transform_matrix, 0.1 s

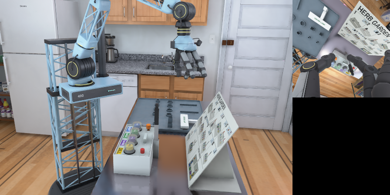R 703 251 1272, 5 -1 -100, 98 -19 5, 35, tips 0 -30 176, 30 125 157, 0 28 178, -30 125 157. Camera 1557 -573 1538, -77 55 -31, 58 81 1
matrix: 0.188 0.981 0.048 0.703 0.982 -0.187 -0.006 0.251 0.003 0.048 -0.999 1.272; gripper: 0.035; thumb: 0.000 -0.030 0.176; index: 0.030 0.125 0.157; middle: 0.000 0.028 0.178; ring: -0.030 0.125 0.157

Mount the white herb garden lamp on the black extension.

matrix: 0.039 0.999 0.036 0.687 0.999 -0.039 -0.002 0.304 0.000 0.036 -0.999 1.254; thumb: 0.000 -0.031 0.176; index: 0.030 0.124 0.158; ring: -0.030 0.124 0.157
